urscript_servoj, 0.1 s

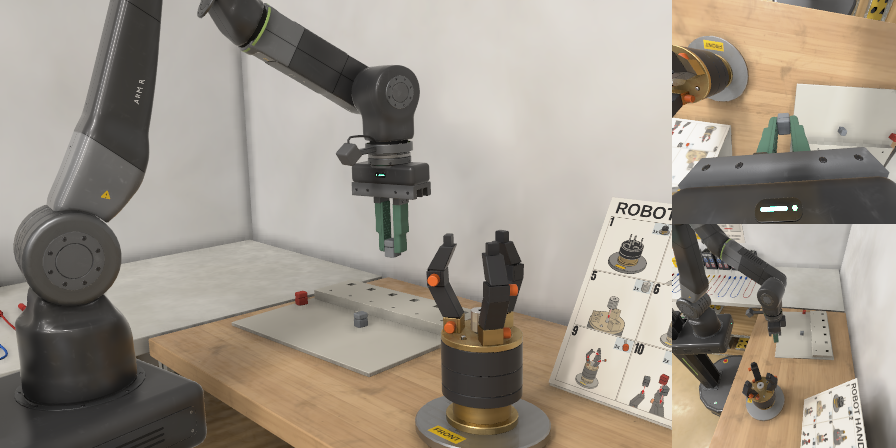R joints 19 28 91 0 60 -22, 467 -212 217, 1 -1 -100, -5 100 -1, 17. Torso joints 529. Base. Camera -394 -896 466, 72 67 -19, 67 -74 -4
servoj([0.3360, 0.4971, 1.5865, -0.0016, 1.0444, -0.3876])
rq_move(216)
set_torso([0.529])
set_base([0.000, 0.000, 0.0000])

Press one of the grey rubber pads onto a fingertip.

servoj([0.4417, 0.4571, 1.5306, -0.0118, 1.1414, -0.5939])
rq_move(255)
set_base([0.000, 0.000, 0.0003])
